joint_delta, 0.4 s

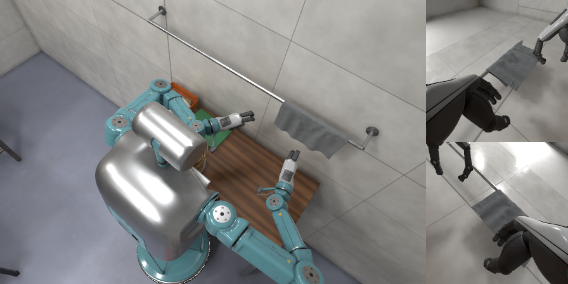R joints 93 91 -116 139 -49 -43 115, 468 -293 316, 83 13 -54, 50 22 84, 40, tips 15 19 124, 21 74 125, 4 74 125. L joints 76 21 -85 132 -14 -81 66, 458 -57 366, 79 -25 -56, -43 44 -79, 39, tips 15 -20 124, 21 -74 126, 4 -74 125. Torso joints 366. Base. Camera -191 -348 1372, 41 29 -87, 65 -76 6

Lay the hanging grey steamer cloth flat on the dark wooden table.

R500498500504505496493501t500500500i500499500m500500500 L499505500504499501501500t500500500i500500500m500500500 B508466496
